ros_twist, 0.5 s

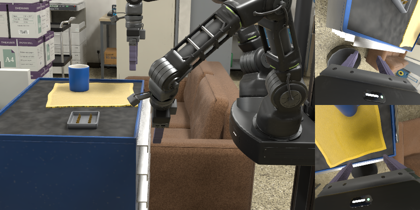R 549 -197 216, 0 0 -100, 0 -100 0, 110. L 453 252 114, 7 -61 -79, 5 -79 61, 67. Camera 455 1455 563, 0 -95 -30, -100 0 2

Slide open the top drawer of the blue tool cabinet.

right_twist: {linear: {x: 0.000, y: 0.001, z: 0.000}, angular: {x: 0.00, y: 0.00, z: 0.00}}
right_gripper: {position: 0.110}
left_twist: {linear: {x: -0.032, y: 0.021, z: -0.055}, angular: {x: -0.63, y: -0.17, z: 0.31}}
left_gripper: {position: 0.063}
